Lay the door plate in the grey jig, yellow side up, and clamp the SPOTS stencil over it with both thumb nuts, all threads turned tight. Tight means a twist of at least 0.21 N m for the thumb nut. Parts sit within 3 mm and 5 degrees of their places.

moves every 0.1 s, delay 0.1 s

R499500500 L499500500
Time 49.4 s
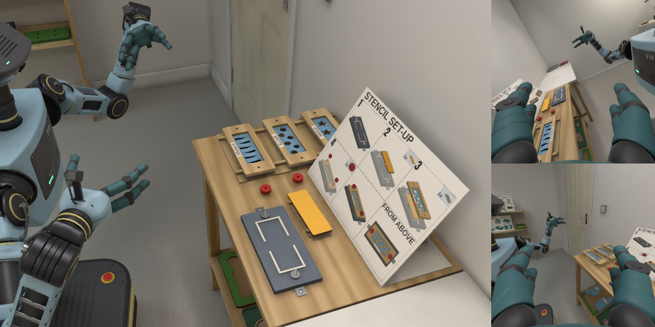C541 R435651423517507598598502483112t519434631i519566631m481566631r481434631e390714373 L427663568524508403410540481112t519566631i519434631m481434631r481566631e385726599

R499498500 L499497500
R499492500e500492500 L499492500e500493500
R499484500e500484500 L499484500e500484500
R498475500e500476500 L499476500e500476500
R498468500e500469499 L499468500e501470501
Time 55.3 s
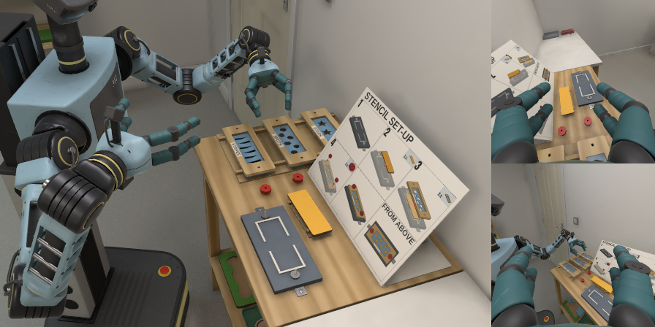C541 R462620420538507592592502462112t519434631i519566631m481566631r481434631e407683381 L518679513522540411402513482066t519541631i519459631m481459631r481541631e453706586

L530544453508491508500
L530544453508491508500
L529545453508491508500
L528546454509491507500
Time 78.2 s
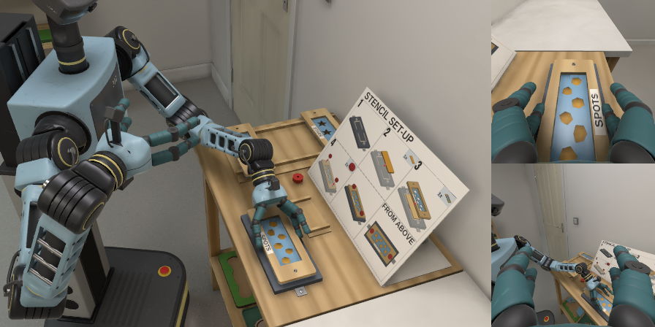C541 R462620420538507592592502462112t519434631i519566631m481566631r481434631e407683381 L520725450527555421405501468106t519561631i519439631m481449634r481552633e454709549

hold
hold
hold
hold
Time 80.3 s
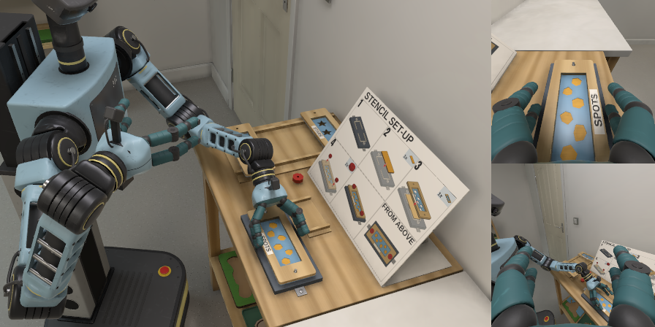C541 R462620420538507592592502462112t519434631i519566631m481566631r481434631e407683381 L520722451527556422405500468091t519553631i519446632m481445631r481555632e455709549

L510474541515493513500t500489500i500511500m500511500r500490500e520483507
L514483554519487521500t500489500i500511500m500511500r500489500e522480508
L516490561520482526500t500489500i500511500m500511500r500489500e523477507
L517495563521477527500t500489500i500511500m500511500r500489500e522475506
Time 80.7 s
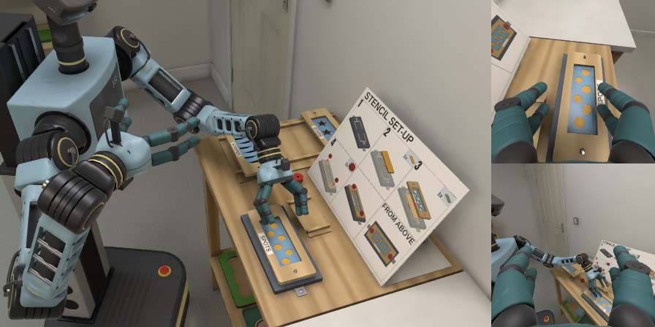C541 R462620420538507592592502462112t519434631i519566631m481566631r481434631e407683381 L524716465523573436411490456066t519540631i519458632m481458631r481543632e461703552

L516497564522475527500t500489500i500511500m500511500r500489500e521473504
L516498564523472525500t500488500i500511500m500512500r500489500
L516499564524471524500t500493500i500512500m500512500r500488500e524466508
L516499564525470521500t500494499i500505499m500505499r500494499e526460513
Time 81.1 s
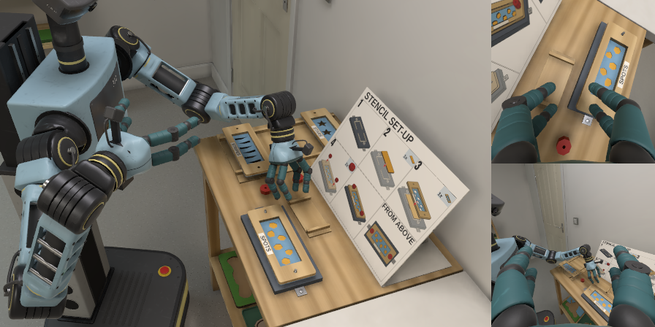C541 R462620420538507592592502462112t519434631i519566631m481566631r481434631e407683381 L529716486514591461432480430040t519527632i519471632m481471632r481530632e468695554

L517499565525469519500i500506499m500506499r500494499e525456515
L516504563525468516500t500496499i500506499m500506499r500494499e520460510
L515511558523468513500t500489497i500518495m500518495r500482495e514467505
L511520543518473509500t500496500i500507499m500506499r500493499e507481500
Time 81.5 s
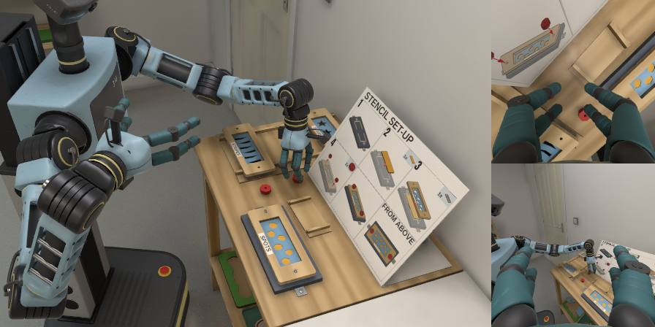C541 R462620420538507592592502462112t519434631i519566631m481566631r481434631e407683381 L534718506504599490463492407025t519521630i519480630m481480630r481520630e475683559

L506525527511479505500t500503501i500497501m500497501r500503501e503493498
L502520513506487502500t500506502
L500511506
hold
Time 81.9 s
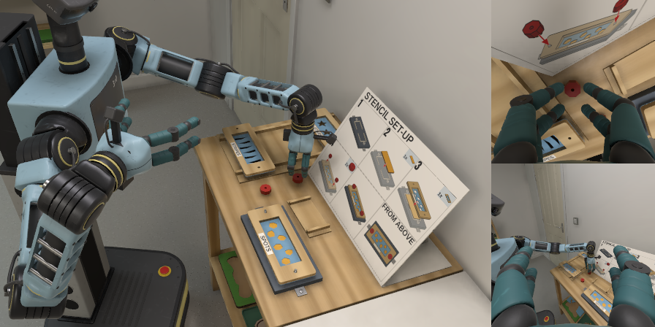C541 R462620420538507592592502462112t519434631i519566631m481566631r481434631e407683381 L536725513500600500482500402029t519523631i519478631m481478631r481522631e475681558

hold
hold
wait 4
Rt500512500i500488500m500488500r500512500 L499505500t500495500i500505500m500505500r500495500
L499510500499500500500
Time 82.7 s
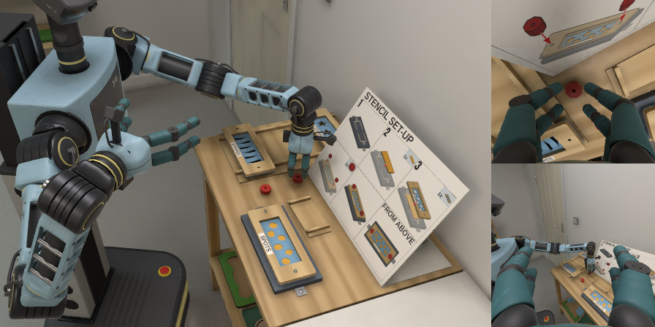C541 R462620420538507592592502462110t519437632i519563632m481563632r481437632e407683381 L536725513500600500482500402028t519522631i519478631m481478631r481522631e475682558

Rt500511500i500489500m500489500r500511500 L499515500t500495500i500505500r500495500
R500501503499500500500t500510499i500490499m500490499r500510499 L499516500t500495500i500505500m500505500r500495500
R506511512494500501500t500511500i500490500m500490500r500510500 L499515501t500495500i500505500m500505500r500495500
R513523524488500501500t500511500i500489500m500489500r500511500 L499513501t500495500i500505500m500505500r500495500
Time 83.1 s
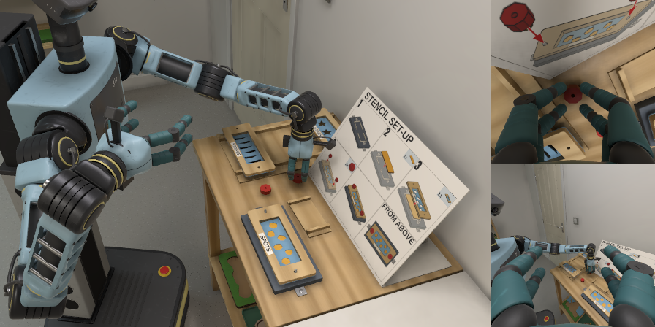C541 R463621420538508592592502462080t519453631i519549631m481549631r481451631e407683381 L536730513500600500482500402015t519515631i519484631m481484631r481516631e474683558

R520535535481499501500t500512500i500489500m500489500r500511500 L499509501t500495500i500505500m500505500r500495500
R524542542477498501500t500511500i500489500m500489500r500511500 Lt500495500i500505500m500505500r500495500
R526546545475497501500t500512500i500489500m500489500r500511500 Li500505500m500502500r500495500
R527548547474497501500t500512500i500488500m500488500r500512500e493467489 Lt500498499i500503499m500503499r500497499
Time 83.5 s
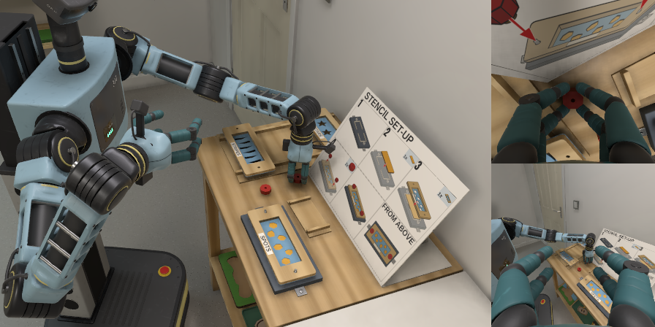C541 R470633432536529589593495464053t519467631i519536631m481536631r481464631e406680380 L536732513500600500482500402007t519511632i519488632m481488631r481512631e474684558

R527548548473496500500t500507500i500488500m500488500r500512500e495454488 Lt500495497i500508496m500508496r500493496
R527549547474496500500t500506500i500495500m500495500r500505500e508460492 Lt500492496i500512494m500513494r500488494
R527549545474496501500i500494500m500494500r500506500e533480501 L499499501t500492496i500513494
R527549544475496501500t500504499i500495499m500495499r500505499 L499495501i500512495
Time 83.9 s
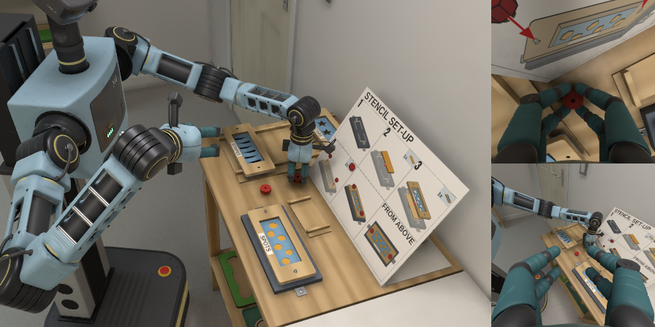C541 R479650447531553579595486472035t519476631i519527632m481527632r481473632e409668377 L536733513500600500482500402004t519510630i519489630m481489630r481511630e474684558

R528548547474494501500t500507498i500489497m500489497r500511497 L500485501
R528548549474493501500t500500499i500498500m500498500r500502500 L498473502500498500500
R527547550474493502500t500498500e568503533 L491461506500488500500
R527547550474493502500t500497501i500503501m500503501r500497501e564499538 L481457511500476500500e502493522
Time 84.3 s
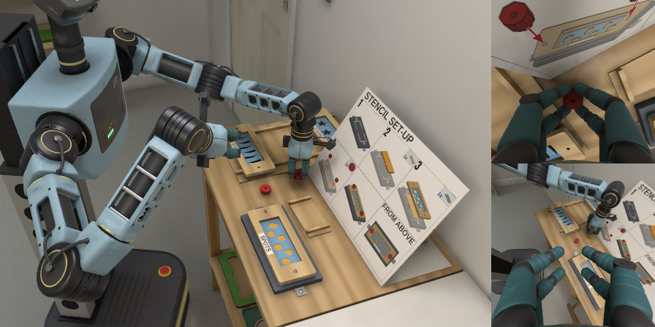C541 R488666461524574563597482483027t519478630i519521631m481521631r481479631e430671385 L536726513500600500485500401004t519510630i519489630m481489630r481511630e475683559

R527548549474493502500 L467466520500458500500e499497541
R527548549474492503500 L454479527500444500500e495498557
R528549549475492503500 L445491532499434501500e490494567
R528549549475491504500 L440497534499430501500e487486569
